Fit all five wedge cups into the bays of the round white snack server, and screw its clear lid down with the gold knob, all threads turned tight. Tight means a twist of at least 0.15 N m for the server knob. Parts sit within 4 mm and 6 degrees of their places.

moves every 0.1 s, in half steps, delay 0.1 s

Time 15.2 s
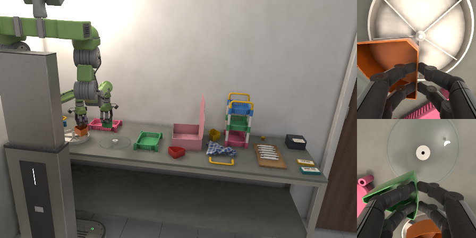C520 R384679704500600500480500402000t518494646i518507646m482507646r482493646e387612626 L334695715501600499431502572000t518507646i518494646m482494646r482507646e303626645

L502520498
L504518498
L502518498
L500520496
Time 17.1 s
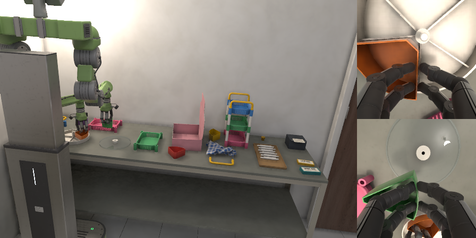C520 R384679704500600500480500402000t518494646i518507646m482507646r482493646e387612626 L334704715501600499431502572010t518514646i518488646m482487646r482513646e303627646

Lr500501500
R493498495500498500500 L500490498
R481498490500494500500 L500476498
R458498481500488500500 L496450500
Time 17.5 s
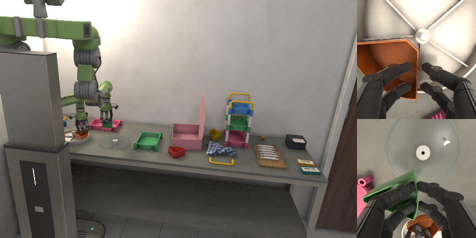C520 R383679703500600500481500402000t518494646i518507646m482507646r482493646e387612626 L334702715501600499431502572015t518516647i518485646m482484646r482516646e303627646

R432498470500480500500 L488422501500498500500
R413498458500472500500 L468410504500494500500
R398498453500464502500 L441416509498488500500
R392500452498458502500 L415438514498480500500
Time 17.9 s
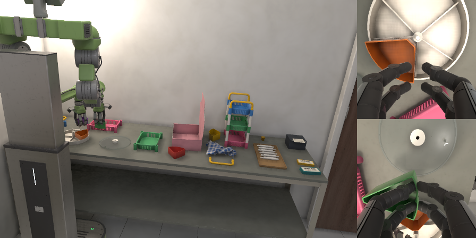C520 R367679696500600500498500400000t518494646i518507646m482507646r482493646e384613620 L330686716502600500429501570015t518515647i518484646m482484646r482516646e300625644

R392500452498454502500 L396466520498474502500
R394500452500456502500 L388488523500470502500
R396500454500462502500 L384496521500468502500
R411506460498470502500 L389498519500470502500
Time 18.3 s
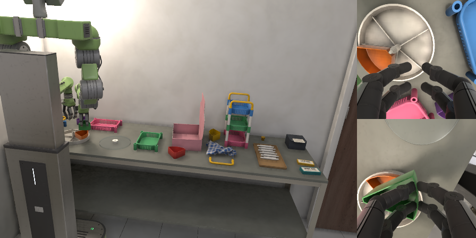C520 R343679686500600500531500405000t518494646i518507646m482507646r482493646e380613618 L307680721502600500416502554015t518515647i518484646m482484646r482516646e294624645

R432516470498478502500 L399498518500474504500
R459526479498488502500 L421498515500482504500
R483528490 L449498510500488502500
R498522496500498502500m500479489r500521489 L474498503
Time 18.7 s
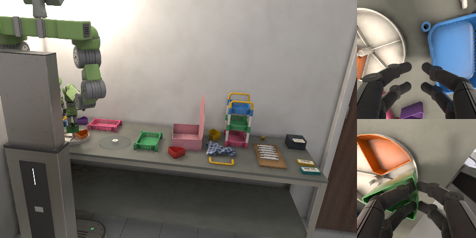C520 R330684680500600499544499410000t518494646i518507646m482507646r482493646e376614619 L287680725501600499408501539015t518515647i518484646m482484646r482516646e289623648

R502510498 L492498499502498502500
hold
hold
hold
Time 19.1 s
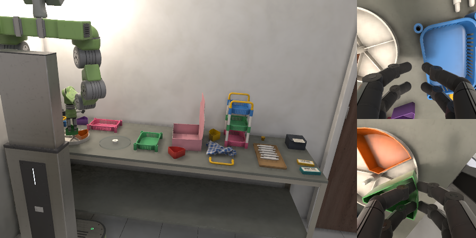C520 R330686680499600499544499410000t518494646i518507646m482507646r482493646e377615619 L285680725500600500407500537015t518515647i518484646m482484646r482516646e289623648

hold
hold
R502500500 L504498498
L504498498
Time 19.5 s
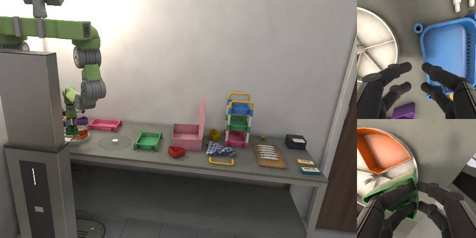C520 R330686680499600499544499410000t518494646i518507646m482507646r482493646e377615619 L285680725500600500407500537015t518515647i518484646m482484646r482516646e289623648

hold
hold
R509508505504500500500
R516520512506500497500
R513534509
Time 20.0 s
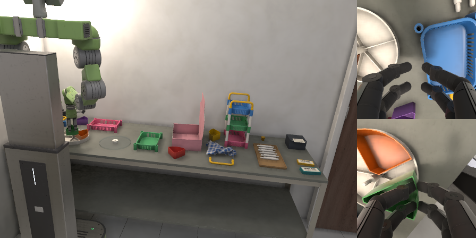C520 R332687681499600500544501410000t518494646i518507646m482507646r482493646e377616619 L285680725500600500407500537015t518515647i518484646m482484646r482516646e289623648

R504542504504500498500
R502540500
R502530498
R502522496
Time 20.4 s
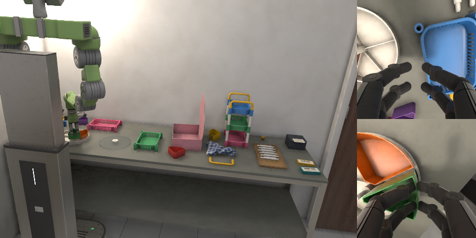C520 R333696683501600502544501410000t518494646i518507646m482507646r482493646e376618620 L285680725500600500407500537015t518515647i518484646m482484646r482516646e289623648

R501518494
R502518496500500502500
R502520498
R502520500
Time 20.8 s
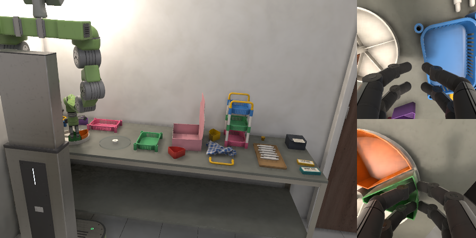C520 R333701682500600502544502410000t518494646i518507646m482507646r482493646e376619620 L285680725500600500407500537015t518515647i518484646m482484646r482516646e289623648

R500516500
hold
hold
R502500498
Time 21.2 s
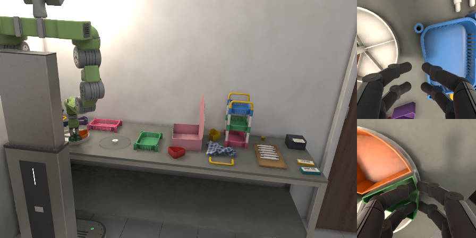C520 R333703682500600502544502410000t518494646i518507646m482507646r482493646e376620620 L285680725500600500407500537015t518515647i518484646m482484646r482516646e289623648

R502500498
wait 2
Rt500509496i500488494m500489495r500511495
Rt500499500i500499500m500499500r500501500
Ri500501500m500501500r500499500
Rt500499500i500501500m500501500r500499500
Rt500499500i500502500m500502500r500498500
Rt500498500i500502500m500502500r500498500
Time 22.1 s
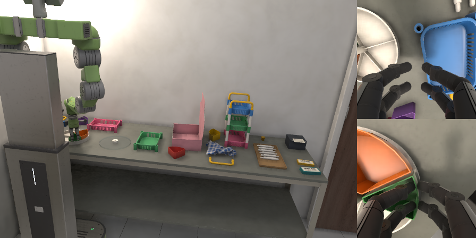C520 R333703682500600502544502410002t518492646i518509647m482509646r482491646e376620620 L285680725500600500407500537015t518515647i518484646m482484646r482516646e289623648

Rt500493500i500506500m500507500r500493500
Rm500506500r500494500
hold
Ri500502500
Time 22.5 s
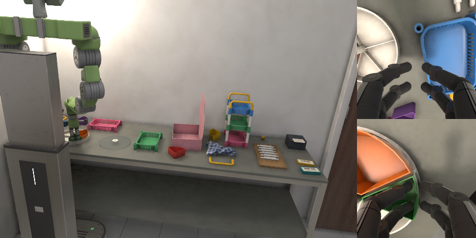C520 R333704682500600502544502410013t518485647i518514646m482515646r482485646e376620620 L285680725500600500407500537015t518515647i518484646m482484646r482516646e289623648

R500488498
R500472498i500501500e500486500 Le500502502
R506446499
R518414502500502500500
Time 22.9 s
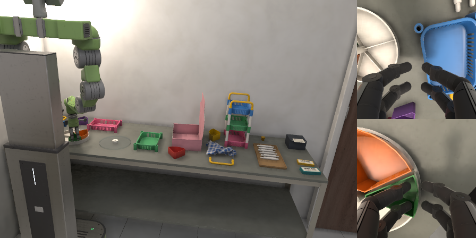C520 R333699682500600502544502410015t518484647i518516647m482516646r482484646e377618619 L285680725500600500407500537015t518515647i518484646m482484646r482516646e289623648

R541404509500506500500 L502498498
R571416520500508498500
R598444525498512498500
R616474527498516500500
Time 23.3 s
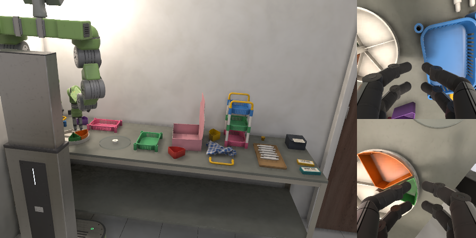C520 R344681686500600503540502408016t518484647i518516647m482516646r482484646e382613616 L285680725500600500407500537015t518515647i518484646m482484646r482516646e289623648

R624494524500520500500
R625500520500526498500
R629498515500530498500
R628498509500532498500
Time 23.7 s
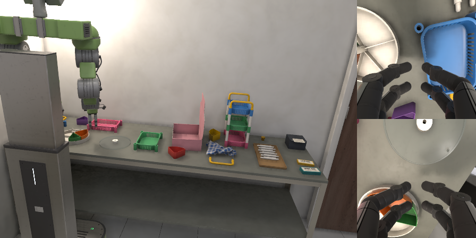C520 R370679691500600502524502403016t518484647i518516647m482516646r482484646e386613614 L285680725500600500407500537015t518515647i518484646m482484646r482516646e289623648

R627500503500534498500e514492500 Le500502502
R629500497500536498500
R628500489500536498500
R629500483500536498500
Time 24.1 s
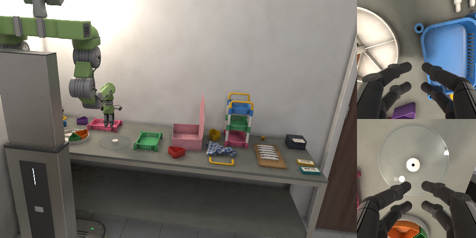C520 R398679692500600502498502400016t518484647i518516647m482516646r482484646e390612614 L285680725500600500407500537015t518515647i518484646m482484646r482516646e289624648

R628500475500538498500
R625500467500538498500
R622500460500536498500
R619500452500536498500
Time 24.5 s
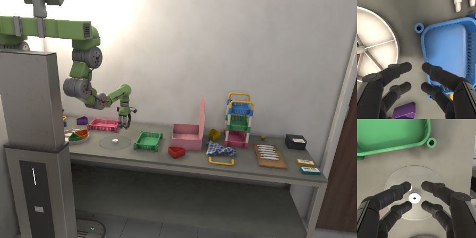C520 R425679686500600502471501404016t518484647i518516647m482516646r482484646e394612615 L285680725500600500407500537015t518515647i518484646m482484646r482516646e289624648

R616500442500538498500
R611500435500538498500
R607498429498536498500
R602500422498536498500e528492501
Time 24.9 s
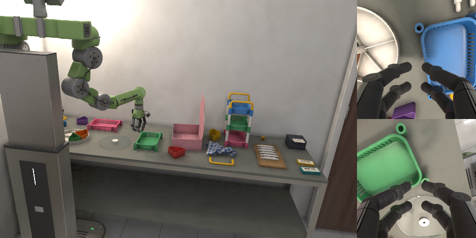C520 R449679674500600502446502416016t518484647i518516647m482516646r482484646e399612615 L285680725500600500407500537015t518515647i518484646m482484646r482516646e289624648

R599500416498536498500
R592500411498536498500
R586500406498536498500
R583498400500536498500
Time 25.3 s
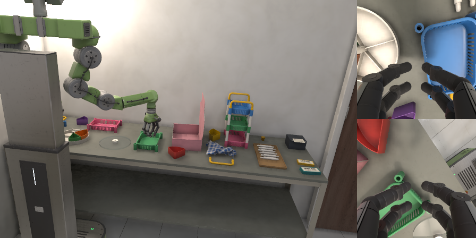C520 R470679656500600501426501433016t518484647i518516647m482516646r482484646e406611614 L285680725500600500407500537015t518515647i518484646m482484646r482516646e289623648

R576500395498534500500
R572500393498532500500
R568500391498528498500
R564500388498524498500
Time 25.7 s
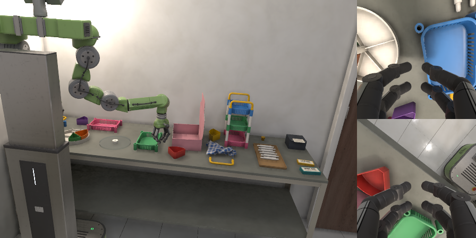C520 R487679634500600501412500453016t518484647i518516647m482516646r482484646e414610610 L285679725500600500407500537015t518515647i518484646m482484646r482516646e289623648

R556498389498520498500
R548498394498516498500
R539498415498512500500
R526498443
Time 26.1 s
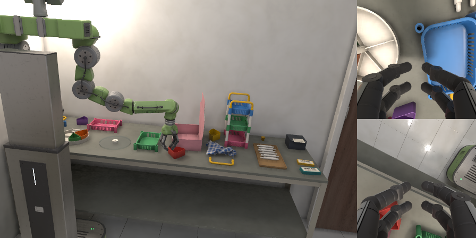C520 R499679611500600500406500466016t518484647i518516647m482516646r482484646e423609605 L286679725500600500407500537015t518515647i518484646m482484646r482516646e289623648

R512498468500504498500
R500500486
hold
hold
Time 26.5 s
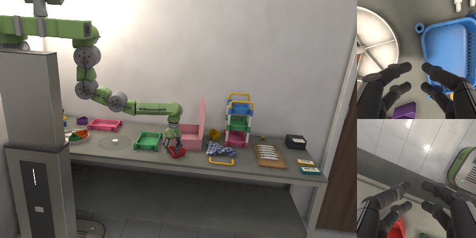C520 R501679606500600501405500468016t518484647i518516647m482516646r482484646e424609604 L286679725500600500407500537015t518515647i518484646m482484646r482516646e289623648

hold
hold
hold
R498498498
hold
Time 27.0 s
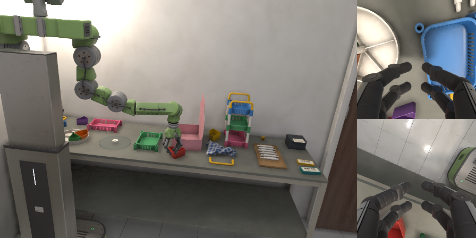C520 R501679606500600500405500468016t518484647i518516647m482516646r482484646e424609604 L286679725500600500407500537015t518515647i518484646m482484646r482516646e289623648

hold
B503501500
B510502500
B521504500
B532506500
